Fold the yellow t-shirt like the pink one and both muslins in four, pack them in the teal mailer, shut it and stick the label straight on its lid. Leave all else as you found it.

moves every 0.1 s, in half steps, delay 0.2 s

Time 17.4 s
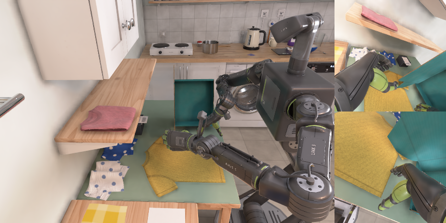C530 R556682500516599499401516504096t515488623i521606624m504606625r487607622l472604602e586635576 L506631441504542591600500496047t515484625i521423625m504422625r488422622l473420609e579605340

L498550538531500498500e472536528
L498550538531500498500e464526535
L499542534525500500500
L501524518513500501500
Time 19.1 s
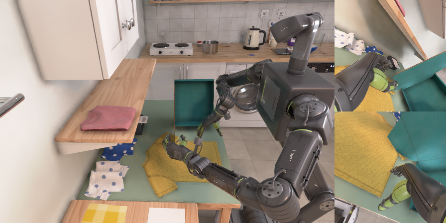C530 R556682500516599499401516504096t515488623i521606624m504606625r487607622l472604602e586635576 L505647456504509599600500496037t515480625i521428625m504428626r488428622l473426609e571621350

L503502543t500497500i500502500m500502500e495540528
L504502538t500492498i500505499m500503499r500502500e490524525
L502502524t500501500i500501500m500502500e490510517
R502498499 L502500508t500493498i500503499m500502499e495502505
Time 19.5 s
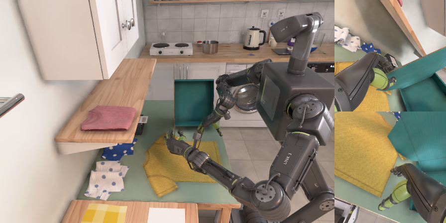C530 R556682500516599499401516504096t515488623i521606624m504606625r487607622l472604602e586635576 L505648466504508600600499496020t515470624i521435625m504434625r488435622l473432609e570630355

Lt500504501i500498501m500499501e498500501
Li500498501
hold
hold
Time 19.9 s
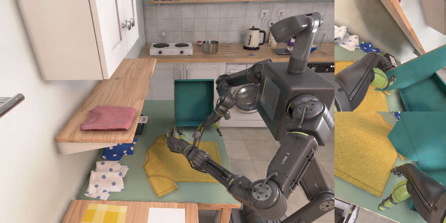C530 R556682500516599499401516504096t515488623i521606624m504606625r487607622l472604602e586635576 L505648468504508600600499496016t515468623i521437625m504436625r488435622l473432609e569631357

hold
hold
L504496499
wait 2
L502498501
Lt500496500i500505500m500506500r500505500l500505500
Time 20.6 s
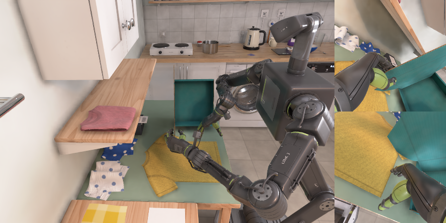C530 R556682500516599499401516504096t515488623i521606624m504606625r487607622l472604602e586635576 L506648468504509600600499496020t515471624i521436625m504435626r488435622l473432609e569631357

L501498502501500502500
Lt500496500i500506500m500506499r500506500l500505500
L502498499t500496500i500506500m500506499r500506500l500505500
Li500506500m500506500r500506500l500505500
Lt500496500i500506500m500505500r500506500l500505500
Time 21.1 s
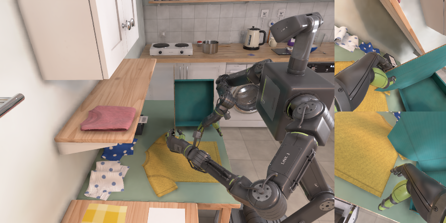C530 R556682500516599499401516504096t515488623i521606624m504606625r487607622l472604602e586635576 L505648468504508600600500496010t515467624i521441626m504442625r488441622l472438609e569632358

Lt499496500i500505500m500505500r500505500l500505500
Lt499496500l500505500
Lt500498499i500503499m500501499r500506500l500507500
Lt501493498i500504498m500501499
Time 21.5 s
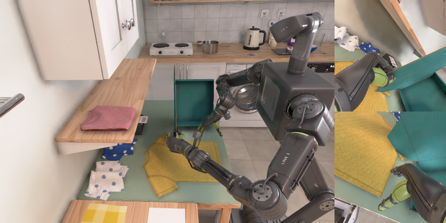C530 R556682500516599499401516504096t515488623i521606624m504606625r487607622l472604602e586635576 L505648468504508600600500496001t515463625i521447626m504447626r487448622l472445609e569632358

Lt501491497i499505498m500502499r500502499
Lt501492497i499503498m500501499r501503499
Lt501491497i499505499m500503499
Lm500502499r501503499
hold
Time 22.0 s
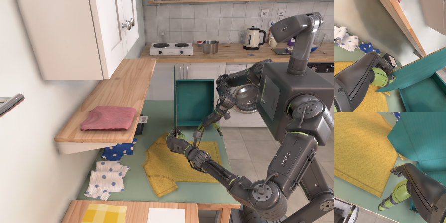C530 R556682500516599499401516504096t515488623i521606624m504606625r487607622l472604602e586635576 L505648468504508600600500496000t515463624i521449625m504448625r487450623l472451609e569632358

L501490504t500491497r500503498
L501476512498498501500t500492498i500503499
L503468518496498501500t500493498i500502499
L501466518496500499500r501502499
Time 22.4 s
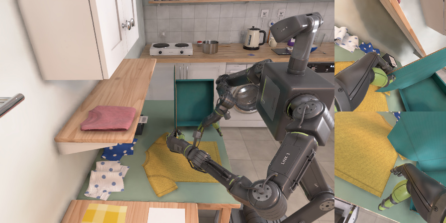C530 R556682500516599499401516504096t515488623i521606624m504606625r487607622l472604602e586635576 L505647468504508600600500496000t515463624i520450626m504448625r487451623l472451609e568631358

L501466520496500499500t500492498
L501466520
L501468520498500501500
L503468520498500501500
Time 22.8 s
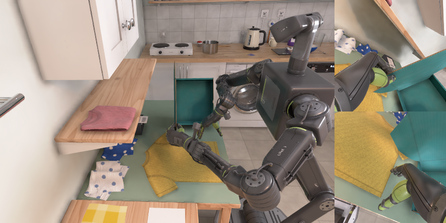C530 R556682500516599499401516504096t515488623i521606624m504606625r487607622l472604602e586635576 L505641472503511599600500497000t515464625i521451625m504449625r487451622l472451609e561620359

L502468522496500501500
L502470522
L502470524498500501500r500501500
L502470524498500499500
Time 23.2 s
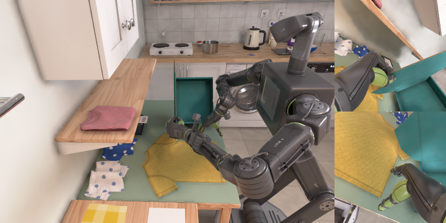C530 R556682500516599499401516504096t515488623i521606624m504606625r487607622l472604602e586635576 L505635477503513599600500497000t515464625i521451625m504449625r488452622l472451609e556611361

L502468524
L502470524498500501500
L500472525498500501500
L501470527498500501500
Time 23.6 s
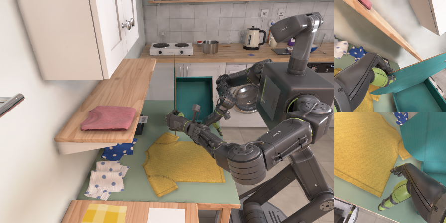C530 R556682500516599499401516504096t515488623i521606624m504606625r487607622l472604602e586635576 L505629482503515599600500497000t515465625i521451625m504449625r487451622l472451609e552603366

L503472526498500501500e485458529
L503472526498500501500t500490497m500500501e484450533
L501474527498500499500e487454530
L502474529498500501500t500489497m500501500e489458530
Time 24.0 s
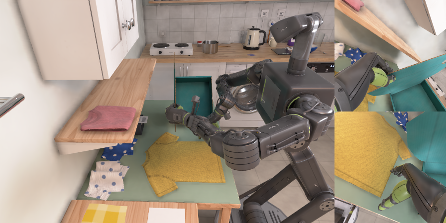C530 R556682500516599499401516504096t515488623i521606624m504606625r487607622l472604602e586635576 L505623488503517598600500497000t515465625i521451625m504449625r487451622l472451609e548595371

L503474528498500501500m500501499e490456534
L502474529498500501500t501488496e492454538
L502476529498500501500e494462533
L503478528498500499500e496464532
